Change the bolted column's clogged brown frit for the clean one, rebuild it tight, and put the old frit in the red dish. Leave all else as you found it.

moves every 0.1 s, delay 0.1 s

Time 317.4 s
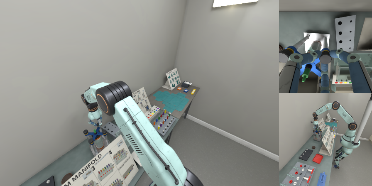C532 R420647373500600500598500521024t500481646i517510646m481508646e478548320

R500500501501551500500t500510495i490494495m512493494
R500499501500534500500t500503499i496498499m504497499
R500500501500513500500t500499500i501500500m499500500
R500500500500482500500t500496500i502502500m497501500
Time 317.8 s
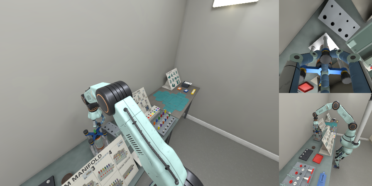C532 R420647373500600500588500453024t500481646i518510646m481509647e479548320

R500500500500457500500t500495500i504502500m496502500
R500500500500447500500t500493500i505503499m496504499
R500500500500444500500i504502500m497504500
R500500500500444500500t500497501m499503500
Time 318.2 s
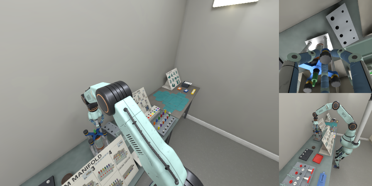C532 R420647373500600500600500501033t500475646i521512646m477511647e479548320

R500500500500445500500
R500500500500445500500
R500500500500445500500
R500500500500445500500
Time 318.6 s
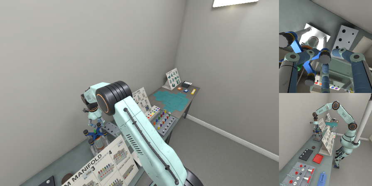C532 R420647373500600500566500576039t500472647i523513646m476514647e479548319

R500500500499445500500
R500500500499444500500
R500500500500445500500
R500500500500445500500
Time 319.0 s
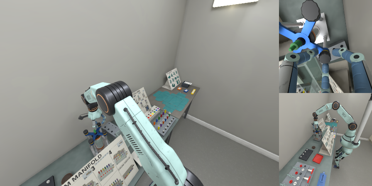C532 R420647373500600500488500599039t500472647i523513646m476514647e478548320

R500500500500445500500
R500500500500445500500
R500500500500445500500
R500500500500445500500
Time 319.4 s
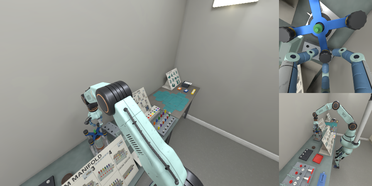C532 R420647373500600500418500557039t500472647i523513646m476514647e479548320

R500500500500445500500
R500500500500445500500
R500500500500445500500
R500500500500445500500
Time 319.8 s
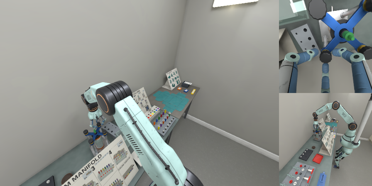C532 R420647373500600500402500478039t500472647i523513646m476514647e479548320

R500500500500445500500
R500500500500444500500
R500500500500444500500
R500500500500445500500
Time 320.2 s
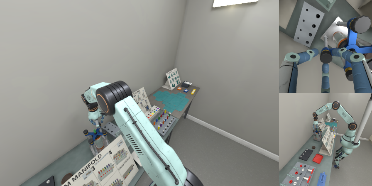C532 R420647373500600500451500413039t500472647i523513646m476514647e479548320

R500500500500445500500t500506500i497498501m504497500
R500500500500445500500
R500500500500448500500t500506500i496498500m504497500
R500500500500468500500t500506500i495497500m505498500
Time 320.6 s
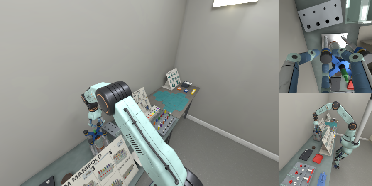C532 R420647373500600500532500405033t500476647i522512647m478512647e479548320

R500500500500489500500t500506500i495497500m505498500
Rt500506500i498499500m501500500
Rt500504498i495497498m505498498
R500500500500504500500t500508495i489493494m512494494
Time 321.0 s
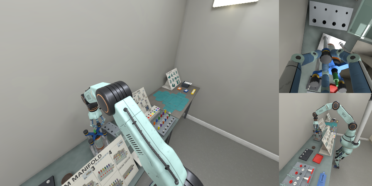C532 R420647373500600500558500419026t500481648i519511648m480511647e478548320

R500501499500523500500t500513493i483489490m518490490
R500500499500544500500i483490490
R500499500500553500500t500513494
R500499500500554500500i482493491m515490492
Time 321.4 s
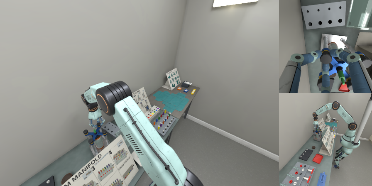C532 R420647373500600500527500404024t500482647i519509647m483511646e478548320

R500499500500555500500
R500499500500555500500m514490492
R499499500500555500500
R499499500500555500500
